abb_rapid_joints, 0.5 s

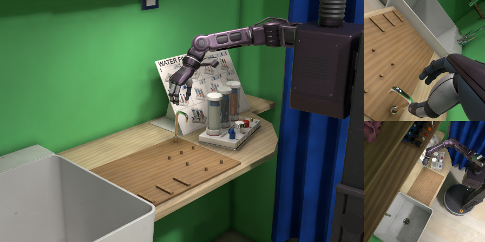R joints 85 32 -95 74 112 -52 -51, 569 -52 181, 7 -2 -100, 13 99 -1, 41, tips 13 12 105, 20 66 105, 6 67 105, -8 34 55, -18 33 50. Torso joints 720. Base. Camera -405 1247 733, 56 -75 -36, -80 -60 0
MoveAbsJ [84.7,31.7,-95.0,74.4,112.1,-52.2,-51.1], vmax, fine, tool0;
g_MoveTo 41.3;
Set_thumb [12.5,12.4,104.6];
Set_index [20.4,66.1,105.2];
Set_middle [5.5,66.6,105.0];
Set_ring [-8.3,34.0,55.1];
Set_little [-18.1,33.3,50.0];
Set_torso [720.1];
Set_base [0.0,0.0,0.0];

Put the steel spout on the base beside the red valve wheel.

MoveAbsJ [84.0,31.5,-95.2,74.2,112.1,-51.4,-52.1], vmax, fine, tool0;
g_MoveTo 39.8;
Set_thumb [12.6,14.9,104.6];
Set_index [20.4,63.6,105.2];
Set_middle [5.6,64.0,105.0];
Set_ring [-8.3,34.0,54.8];
Set_little [-17.9,33.3,50.1];
Set_base [0.0,0.1,0.0];
